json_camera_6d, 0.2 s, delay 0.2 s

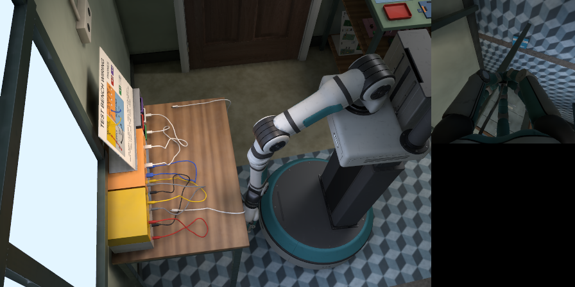R 109 384 1860, -27 84 47, 84 44 -31, 9, tips 0 -10 146, 11 -4 146, 9 12 146, -7 9 146, -12 -5 146. Base. Camera 2360, 0 -50 -87
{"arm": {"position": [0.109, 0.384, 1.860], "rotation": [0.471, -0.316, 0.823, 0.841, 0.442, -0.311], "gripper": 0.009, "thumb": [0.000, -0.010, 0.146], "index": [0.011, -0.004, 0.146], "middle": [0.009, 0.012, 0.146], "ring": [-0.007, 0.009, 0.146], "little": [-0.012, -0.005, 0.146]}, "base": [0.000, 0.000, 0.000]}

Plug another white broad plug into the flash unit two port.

{"arm": {"position": [0.155, 0.354, 1.818], "rotation": [0.511, -0.317, 0.799, 0.822, 0.450, -0.348], "gripper": 0.000, "thumb": [0.000, -0.004, 0.142], "index": [0.000, 0.000, 0.140], "middle": [0.000, 0.001, 0.139], "ring": [0.001, -0.002, 0.139], "little": [0.001, 0.001, 0.139]}, "base": [0.000, 0.000, 0.000]}
